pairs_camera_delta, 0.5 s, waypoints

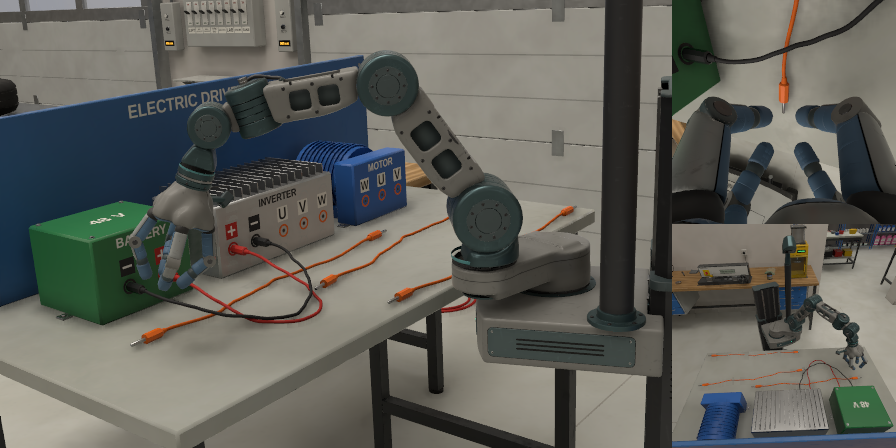R -283 83 1486, -32 92 22, 18 28 -94, 41, tips 0 -30 157, 30 0 157, 0 30 157, -30 0 157. Base. Camera 1431, -6 -96 -27

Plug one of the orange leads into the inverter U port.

position x=-23 y=+44 z=+25 rotation rx=+1.1 ry=+8.0 rz=-17.1 grip=-1 thumb thumb_x=+0 thumb_y=+0 thumb_z=+0 index index_x=-1 index_y=+0 index_z=+0 middle middle_x=+0 middle_y=+0 middle_z=+0 ring ring_x=+0 ring_y=+0 ring_z=+0 | base forward=+0 left=+0 turn_left=+0.0
